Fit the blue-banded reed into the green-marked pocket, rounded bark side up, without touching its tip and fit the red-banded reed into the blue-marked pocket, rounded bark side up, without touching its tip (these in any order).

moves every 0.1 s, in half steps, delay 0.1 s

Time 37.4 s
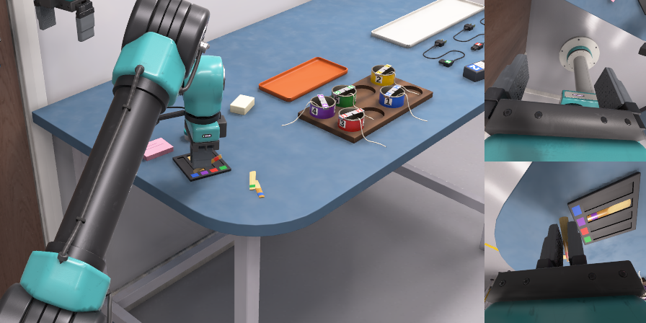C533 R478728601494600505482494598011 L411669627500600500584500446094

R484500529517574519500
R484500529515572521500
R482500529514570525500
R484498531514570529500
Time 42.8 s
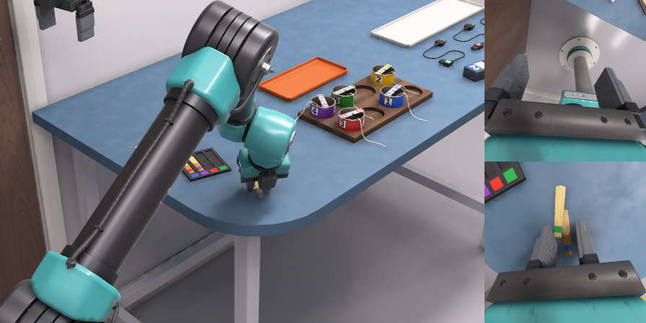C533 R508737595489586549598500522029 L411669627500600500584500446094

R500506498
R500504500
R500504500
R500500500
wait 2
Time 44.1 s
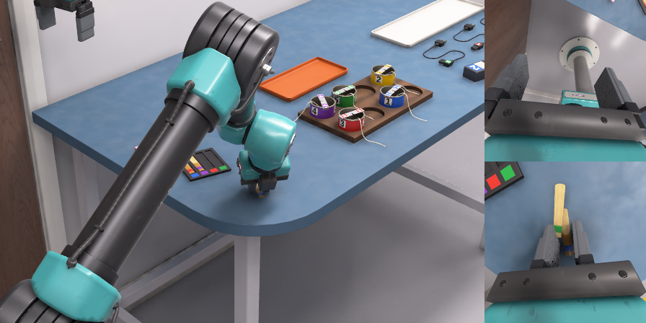C533 R508738595489587549598500522017 L411669627500600500584500446094

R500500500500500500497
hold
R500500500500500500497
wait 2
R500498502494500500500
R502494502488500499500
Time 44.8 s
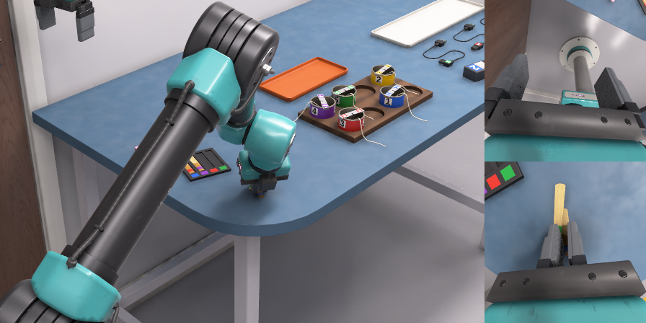C533 R508737595489587548598500522010 L412669627500600500584500446094

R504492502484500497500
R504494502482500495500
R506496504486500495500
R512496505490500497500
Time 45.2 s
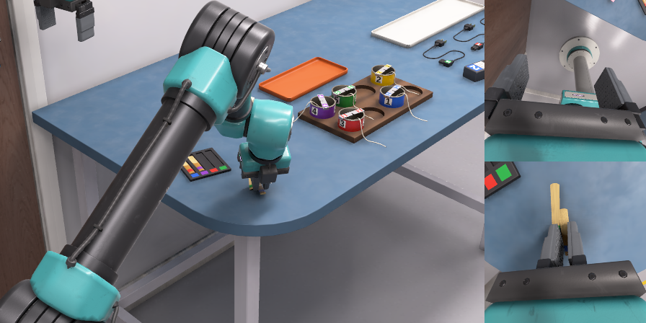C533 R509736596491592538598500522010 L411669627500600500584500446094

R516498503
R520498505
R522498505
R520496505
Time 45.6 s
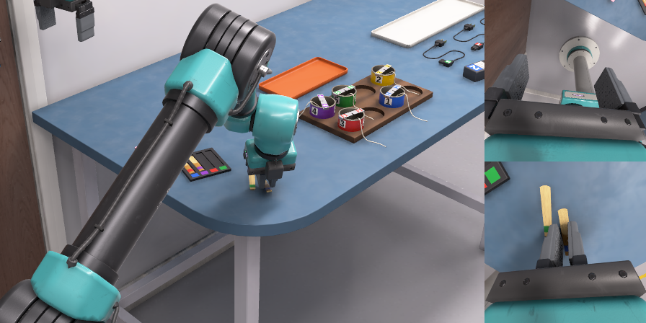C533 R513736597492593535598500522011 L411669627500600500584500446094

R516496503
R512496503
hold
hold
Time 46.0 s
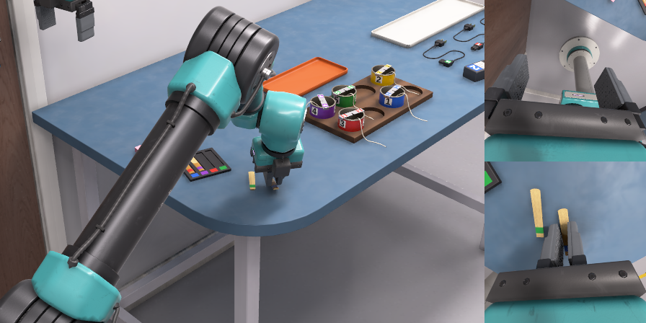C533 R516735597492593535598500522010 L411669627500600500584500446094

hold
R500480500
R494462506500498500500
R466462528504492502500
R436476552508484505500
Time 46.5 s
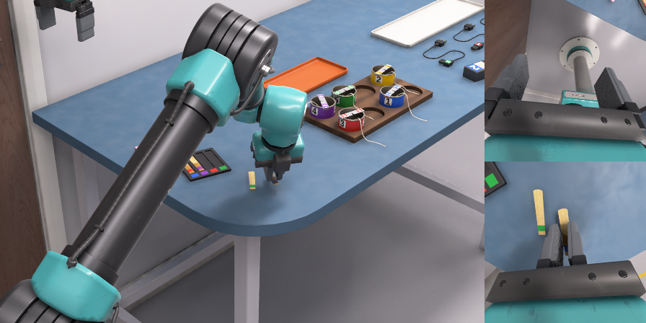C533 R515731598492593535597500522010 L411669627500600500584500446094

R419488565510478505500
R415496568512478505500
R413502570514478505500
R421504565514480503500
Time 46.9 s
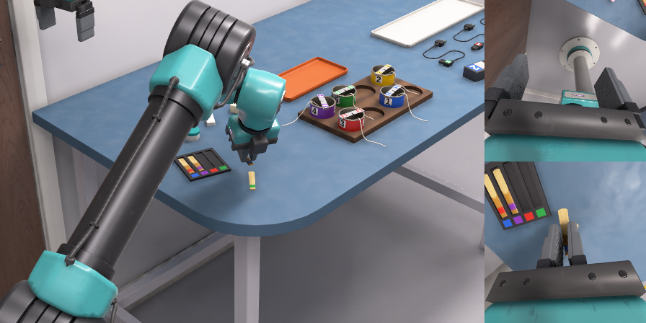C533 R499728611484590540593501536010 L412669627500600500584500446094

R440516550510486503500
R460526533506492502500
R479526517
R494518506
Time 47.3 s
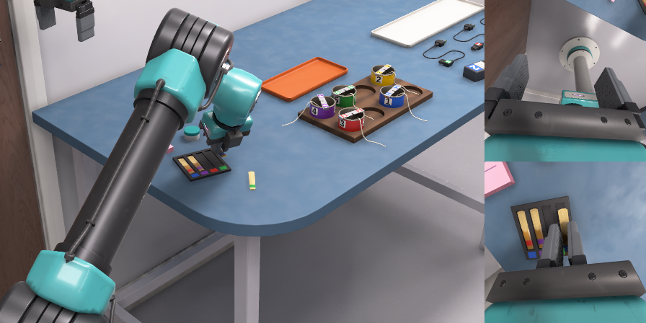C533 R486731622477587544589500546010 L412669627500600500584500446094

R500510500
hold
hold
hold
